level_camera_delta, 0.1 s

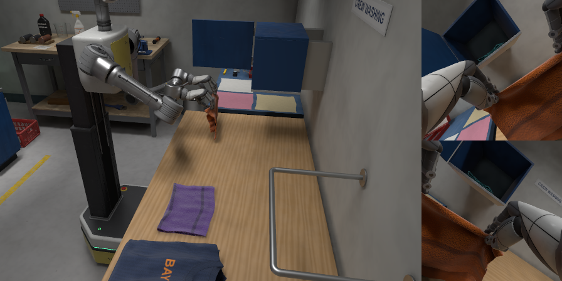R 10 745 1636, 65 76 -4, 76 -65 -5, 2, tips 16 37 134, 25 55 136, 1 56 137, -11 51 131. L 27 745 1826, 65 76 -7, -75 65 8, 0, tips 16 -38 134, 25 -52 135, 6 -54 136, -11 -51 131. Base. Camera 1749, 0 51 86, 100 -1 0

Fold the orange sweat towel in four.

R500483482499501494498t504534485i493477489m504485492r500501500 L500483482499500494500t504465484i494520490m499511494r500499500 B500500500
